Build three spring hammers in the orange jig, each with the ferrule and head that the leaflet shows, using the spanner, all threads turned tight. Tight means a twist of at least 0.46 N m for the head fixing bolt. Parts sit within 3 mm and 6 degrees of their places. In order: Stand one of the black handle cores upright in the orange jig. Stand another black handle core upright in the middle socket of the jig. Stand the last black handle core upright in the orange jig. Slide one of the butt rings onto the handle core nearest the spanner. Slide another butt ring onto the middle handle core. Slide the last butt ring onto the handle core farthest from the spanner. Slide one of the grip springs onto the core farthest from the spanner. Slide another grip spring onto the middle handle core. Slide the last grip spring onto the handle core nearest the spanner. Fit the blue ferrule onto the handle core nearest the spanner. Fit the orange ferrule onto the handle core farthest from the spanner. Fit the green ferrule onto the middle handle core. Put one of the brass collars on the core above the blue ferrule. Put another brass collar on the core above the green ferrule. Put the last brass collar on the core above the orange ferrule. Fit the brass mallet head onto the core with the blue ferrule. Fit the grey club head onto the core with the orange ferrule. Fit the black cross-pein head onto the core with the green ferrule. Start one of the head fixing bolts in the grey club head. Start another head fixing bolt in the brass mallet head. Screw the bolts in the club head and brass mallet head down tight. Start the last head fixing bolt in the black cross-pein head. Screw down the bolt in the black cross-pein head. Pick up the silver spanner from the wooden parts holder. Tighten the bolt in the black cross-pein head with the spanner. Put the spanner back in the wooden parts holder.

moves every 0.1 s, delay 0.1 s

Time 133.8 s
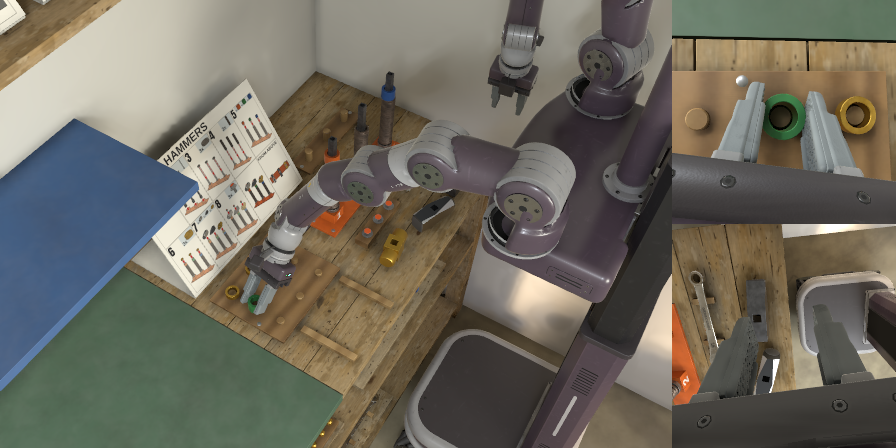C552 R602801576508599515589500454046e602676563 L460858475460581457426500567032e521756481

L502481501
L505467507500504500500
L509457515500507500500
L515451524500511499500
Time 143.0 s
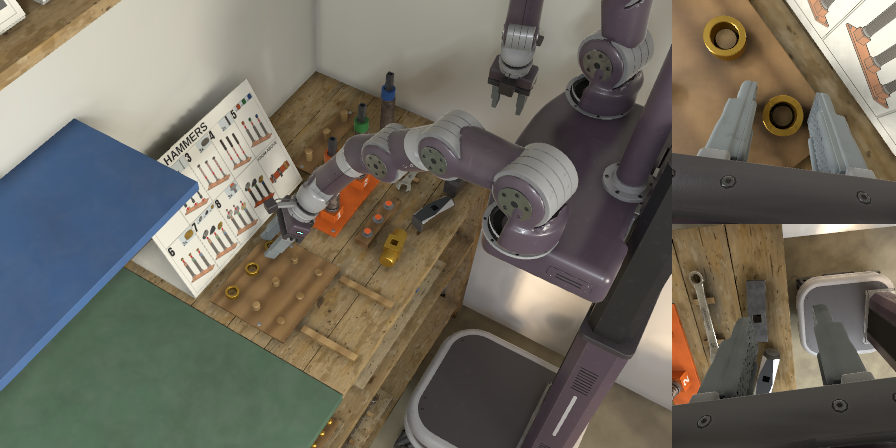C552 R602801576508599515589500454046e602676563 L466859516443581487478500598043e531757496

L500499499500500500460
L500499499500500500460
L501499499500500500471
hold
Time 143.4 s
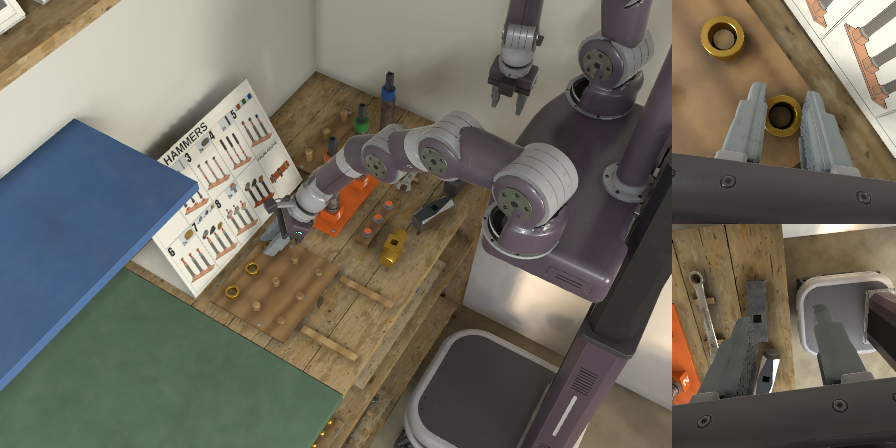C552 R602801576508599515589500454046e602676563 L466859517443581487478500598029e531758496

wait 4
L501498498
hold
hold
hold
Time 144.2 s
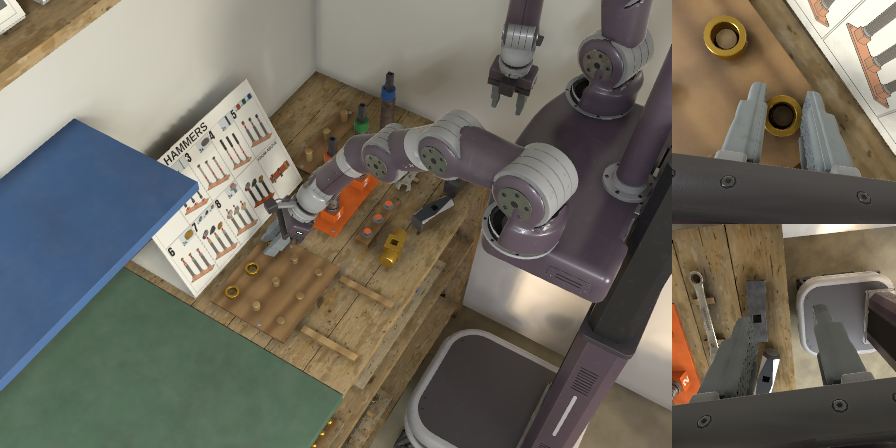C552 R602801576508599515589500454046e602676563 L466859516443581487478500598029e531757496

L501490499
L503480499500501501500
L514470498500505501500
L527463497499509502500
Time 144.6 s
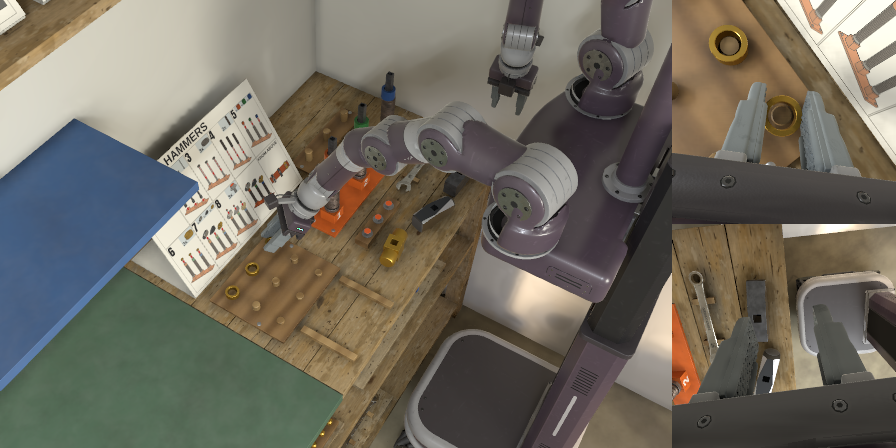C552 R602801576508599515589500454046e602676563 L467854516442581488480500598029e530753496

L540461497499514502500
Re499500499 L549462499499517502500e532455489
L554463504499519501500
L554464510499520500500
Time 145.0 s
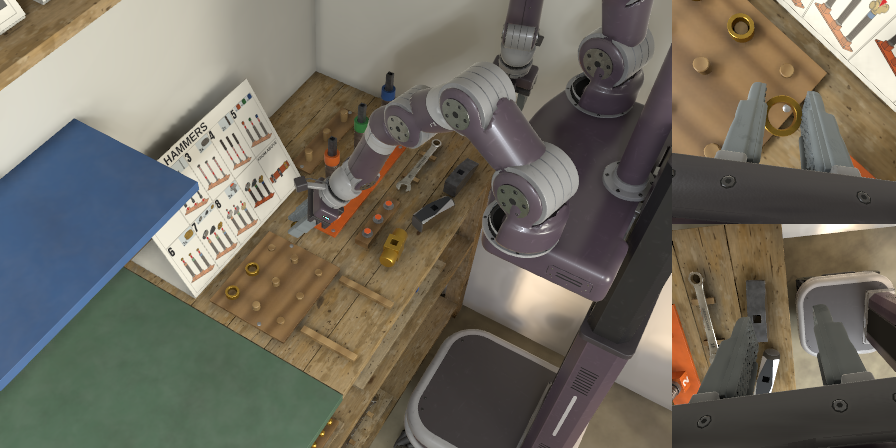C552 R602801576508598515589500454046e602676563 L484837516438579501502500600029e540732494

L554466517499520499500
L551466524500520498500
L548465531500519497500
L544464536500517497500
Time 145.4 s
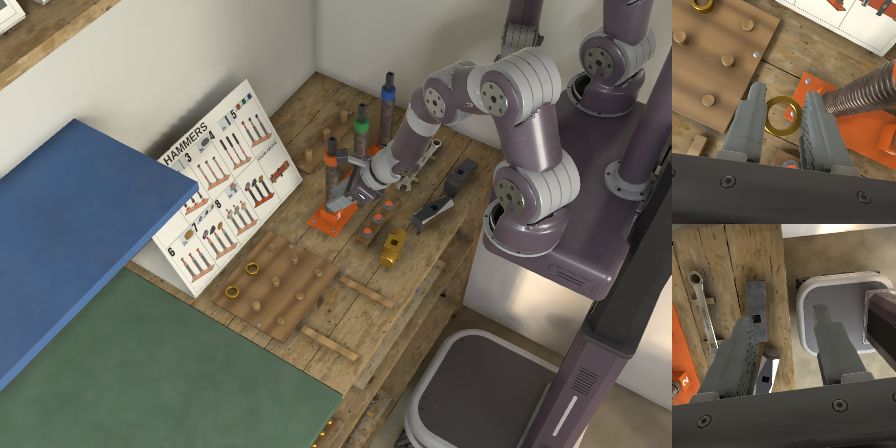C552 R602801576508599515589500454046e602676563 L507823524442579518531501595029e554715491

L538464540500513498500
L533462545500508499500
L527463547500504499500
L523463550
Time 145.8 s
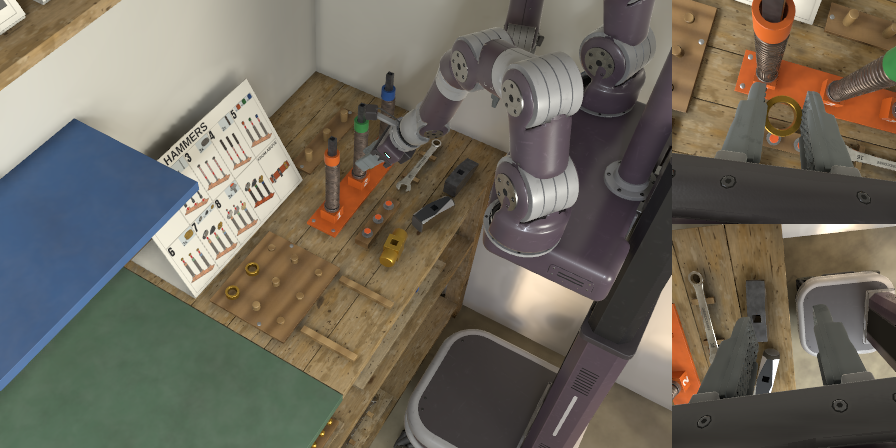C552 R602801576508598515589500454046e602676563 L522807541447580527545500589029e564701494

L519464553
L516467555
L513472557
L511477559500500500500
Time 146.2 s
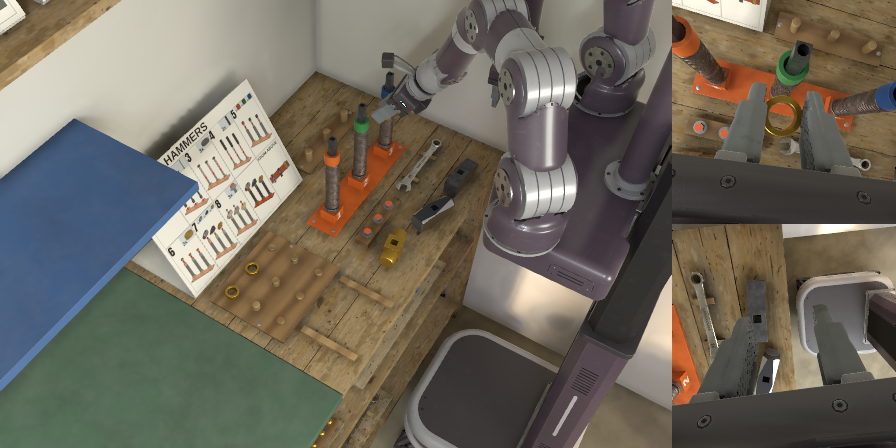C552 R602801576508598515589500454046e602676563 L530793564447581527546500589029e569692506

L509484561
L506491560
L504500549
L503507532
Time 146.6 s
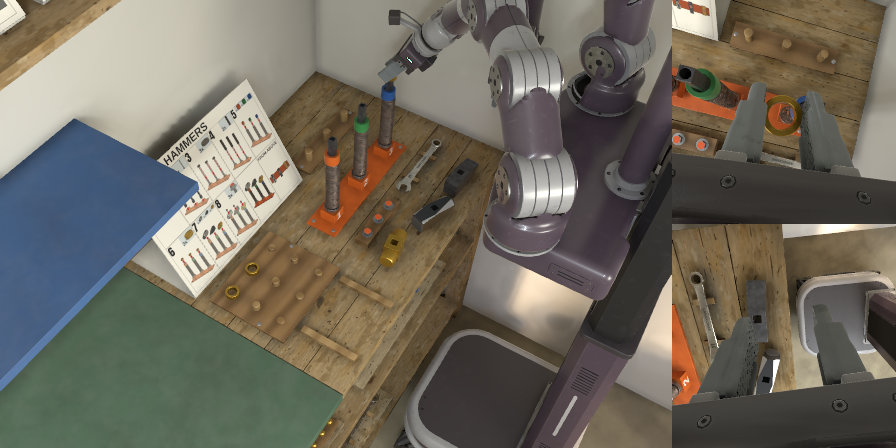C552 R602801576508599515589500454046e602676562 L533788590447581525545501589029e572697519

L501506515
L500501504
L499498499501500500500
hold
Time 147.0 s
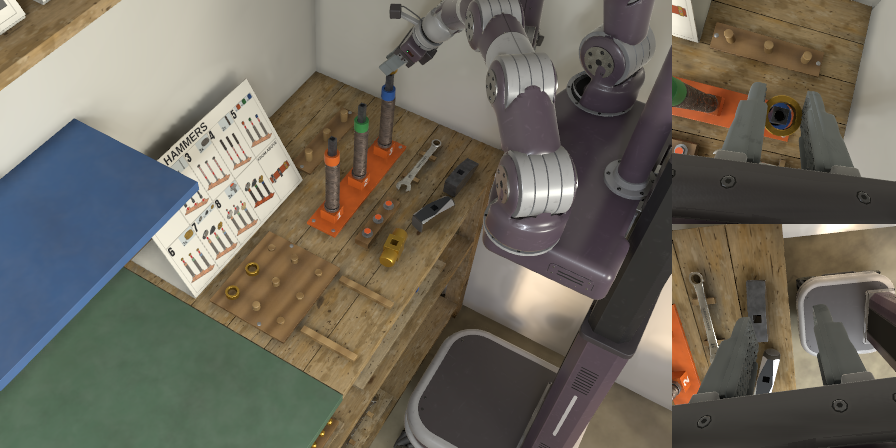C552 R602801576508599515589500454046e602676562 L534791596447581527546500589029e573706523

hold
hold
hold
hold
hold
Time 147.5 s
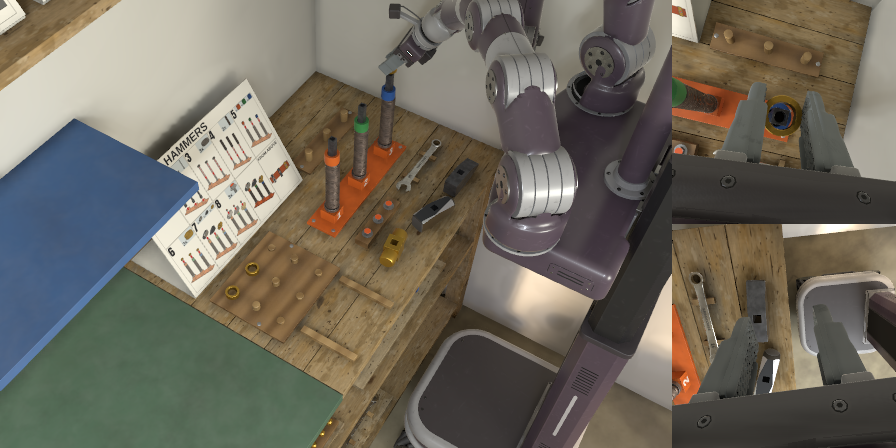C552 R602801576508599515589500454046e602676562 L534791596448581527546500589029e573706523

hold
L500503499
L500507499
L500509499
L500508498
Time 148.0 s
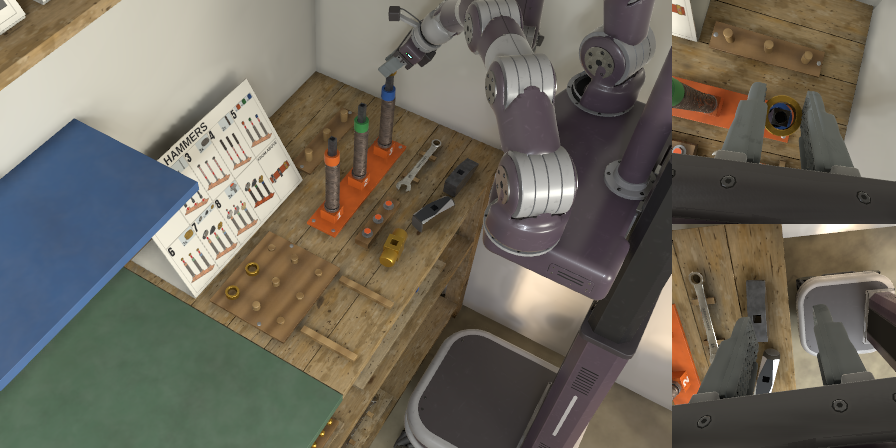C552 R602801576508599515589500454046e602676562 L534793596447581526545500589029e572707524

L501505498
hold
hold
hold
L500505499
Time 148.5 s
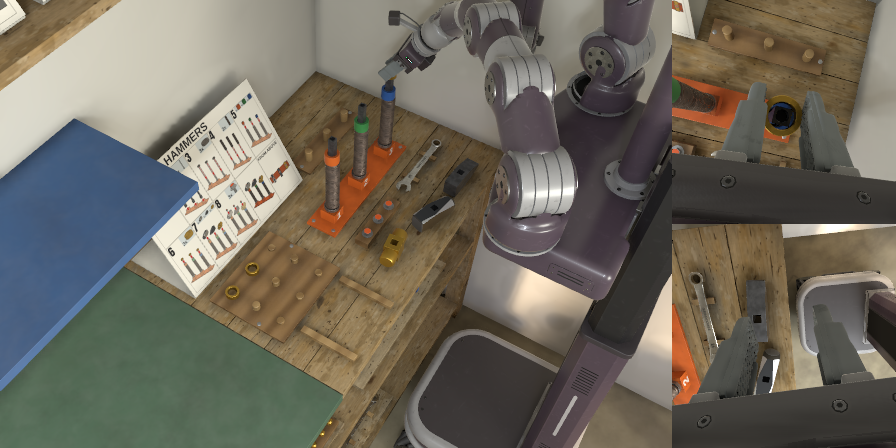C552 R602801576508599515589500454046e602676562 L534795596447581527545500589029e572709524

L500512499
L500516498
L500516498
L500514498
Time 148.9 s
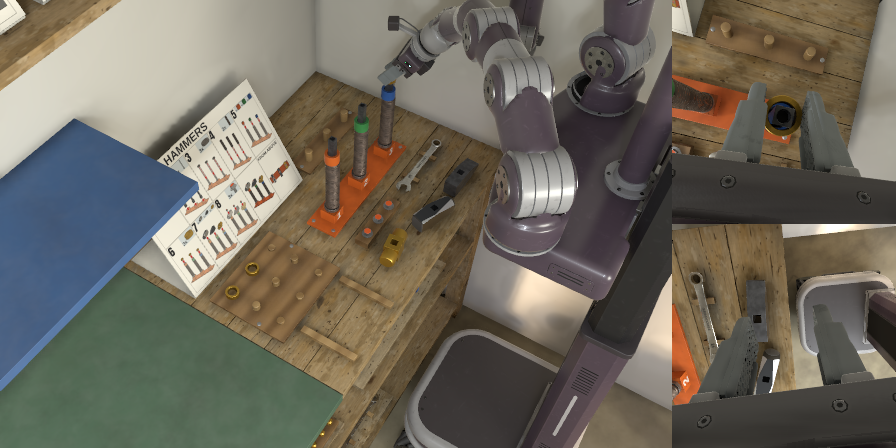C552 R602801576508599515589500454046e602676562 L534799596447581526545500589029e572713525

L500511498500500500512
L501506498
hold
hold
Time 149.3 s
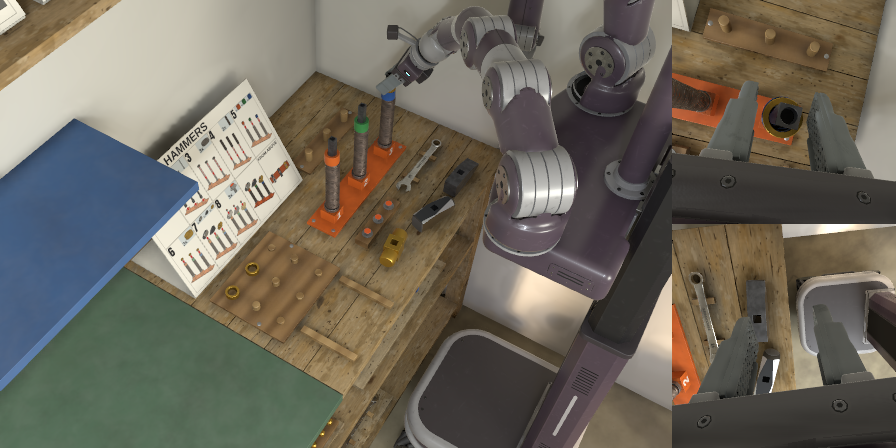C552 R602801576508599515589500454046e602676562 L534805596448581526545501589041e572717525

hold
hold
L506496496
L511493492
L514492482
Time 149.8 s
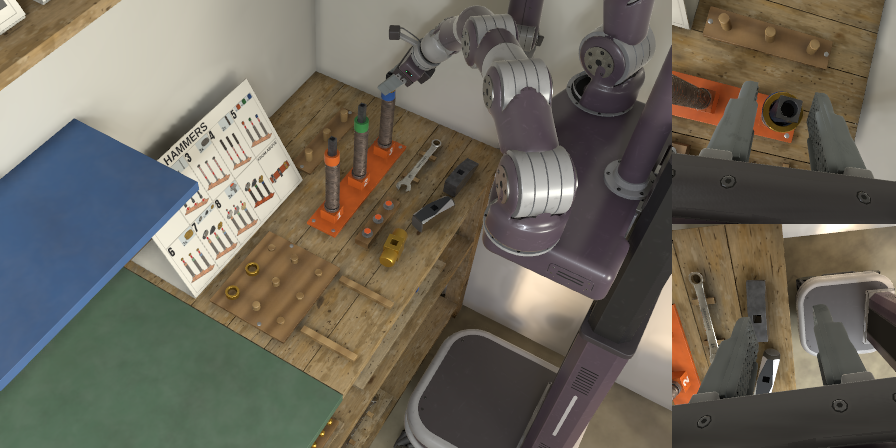C552 R602801576508599515589500454046e602676562 L535804595448581526546501589041e573716525

L514493471501499500500
L505498456501497500500
L494505444500495501500
L488509438500492501500
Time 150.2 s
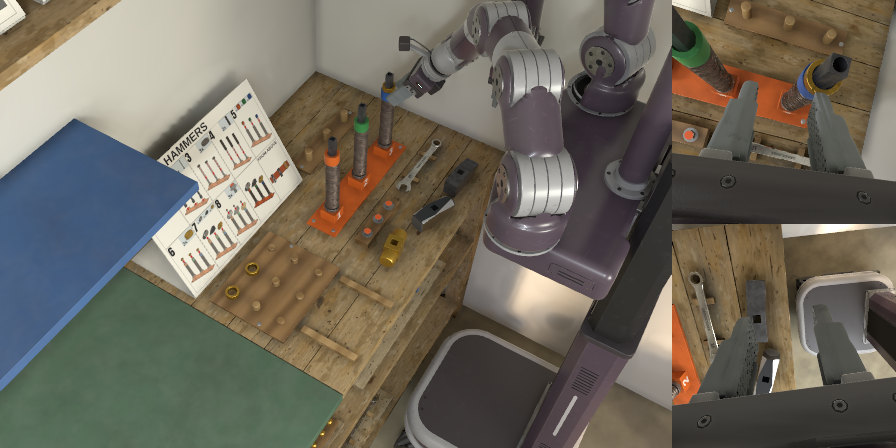C552 R602801576508599515589500454046e602676562 L538803581447580526543500590041e575706520

L487511436500490501500
L485511437500490502500
L482512438499490502500
L477513440499490501500
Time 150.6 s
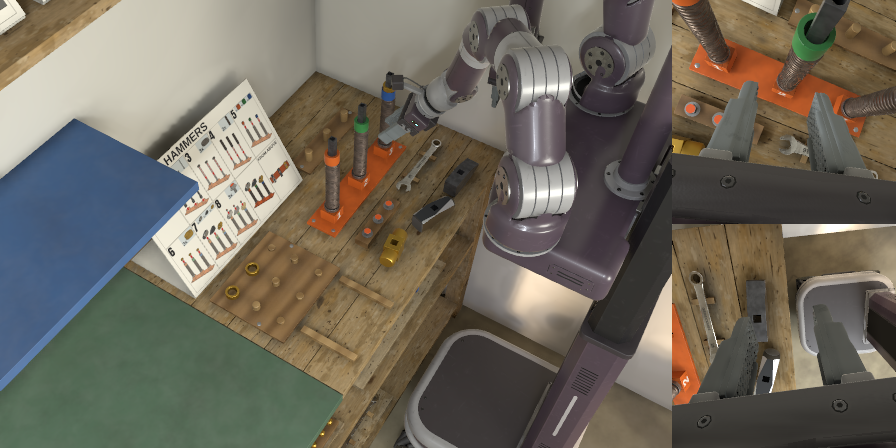C552 R602801576508599515589500454046e602676563 L532807556442579520532500595041e573701511

L472514442500490501500
L467516445500490501500
L463517449500490501500
L458518454500490501500
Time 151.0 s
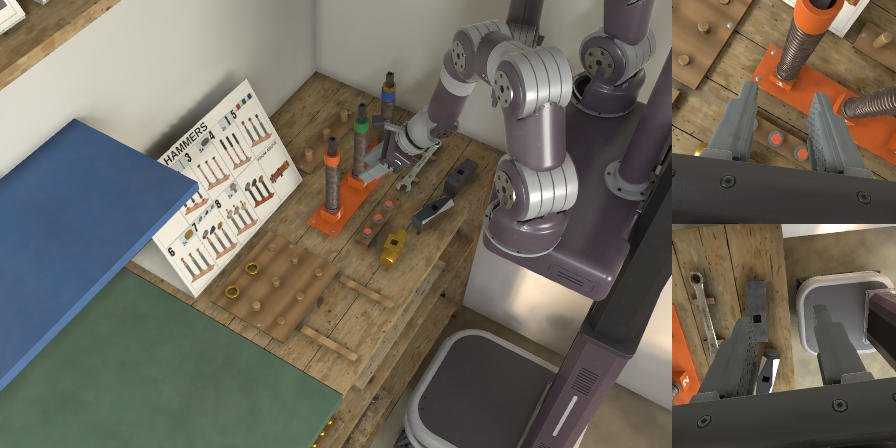C552 R602801576508599515589500454046e602676563 L519814532439579511518500598041e565703503

L455519458499490500500
L452520463499490500500e462518492
L450521467500491500500e461521491
L448522471500491500500e462525489
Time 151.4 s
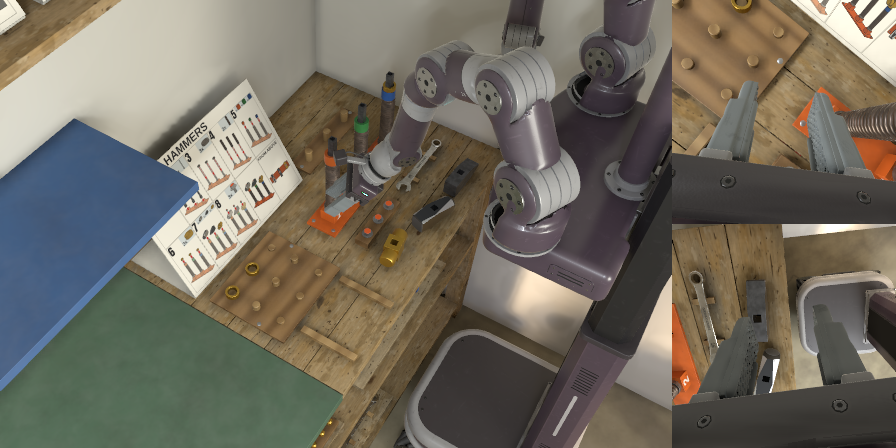C552 R602801576508599515589500454046e602676563 L500823516439579502504501600041e551710497

L446523473500491500500
L446522476500491500500
L446524478500490500500
L447525481500491500500
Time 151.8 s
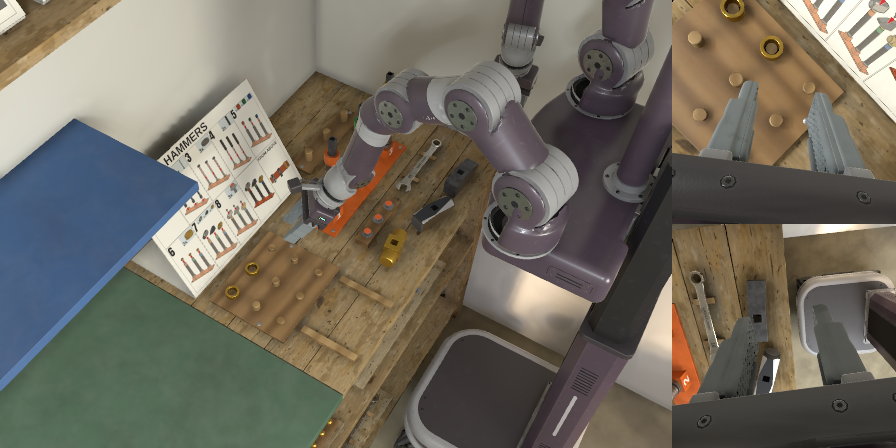C552 R602801576508599515589500454046e602676562 L477833506440580494490501600041e535722492

L449526483501491499500
L459526487501493499500
L473523491501495500500
L487513496
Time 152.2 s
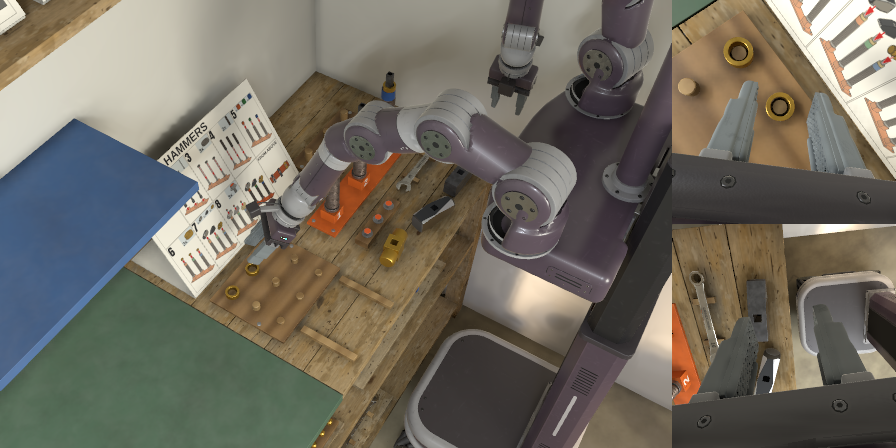C552 R602801576508599515589500454046e602676562 L458845500443581487479500598041e522737489

L496504499
hold
hold
hold
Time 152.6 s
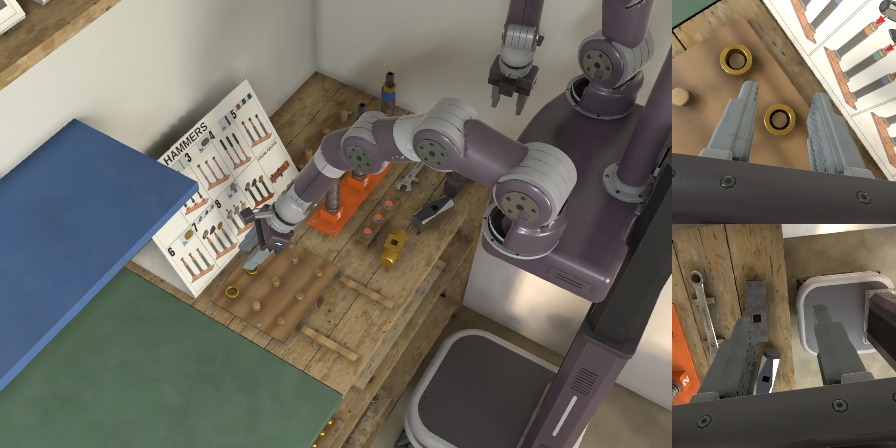C552 R602801576508599515589500454046e602676562 L456847500443581487478500597041e521742488

hold
hold
L501499500
hold
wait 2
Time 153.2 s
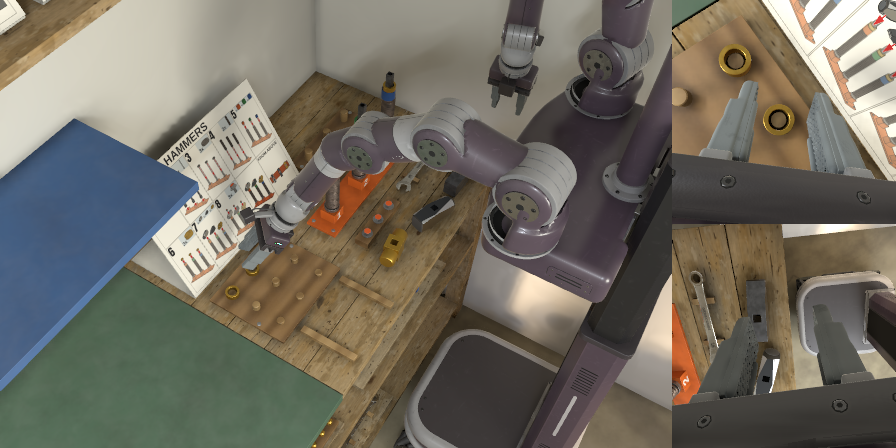C552 R602801576508599515589500454046e602676562 L455847500443581487478500597041e521742488

L501509500
L501519501
L501521501
L501518501500501500500
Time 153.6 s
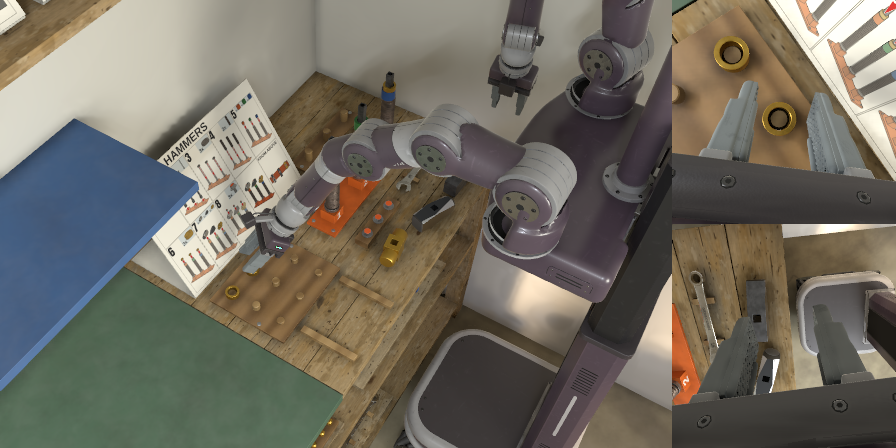C552 R602801576508599515589500454046e602676562 L456852501443581487478500597041e521746488

L501516501
L501514500
L502508499500500500500
hold
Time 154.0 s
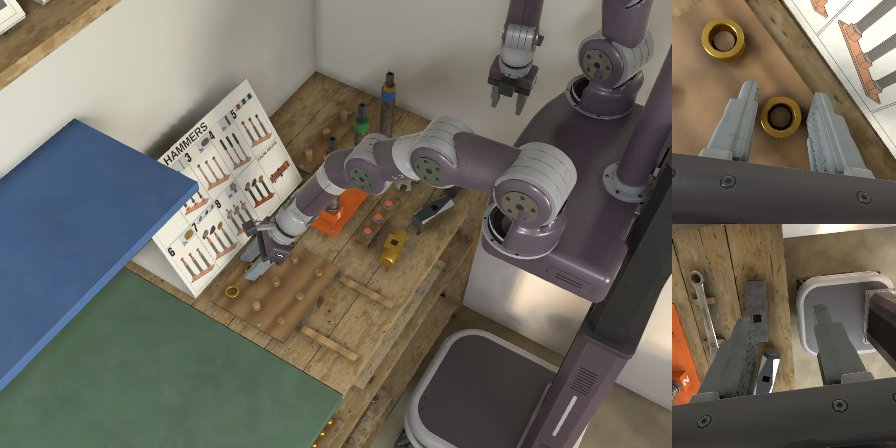C552 R602801576508599515589500454046e602676562 L456859501443581487478500598041e523755487

L501499500
L501499500500500500460
hold
hold
